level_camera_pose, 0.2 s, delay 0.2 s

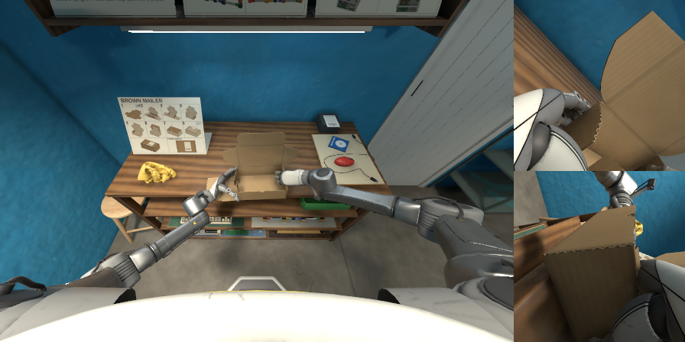R 127 697 496, -16 72 68, -99 -10 -13, 5, tips 17 39 134, 24 60 134, 6 61 134, -11 61 132. L -77 680 456, 100 5 5, 5 -2 -100, 104, tips 6 37 116, 25 -130 124, 6 -130 124, -11 -130 120. Base. Head 0 52. Camera 1544, 0 79 61, 100 0 0
R532674374484572568401490487005t500500500i500500500m500500500r500500500 L481670364600505505505498400104t500500500i500500500m500500500r500500500 B500500500 E500500

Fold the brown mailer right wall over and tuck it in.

R531678374483570569402490486000t501510497m500501500r500498499 L481670364600502505505500400104t498498502i500503502m500501500r500502501
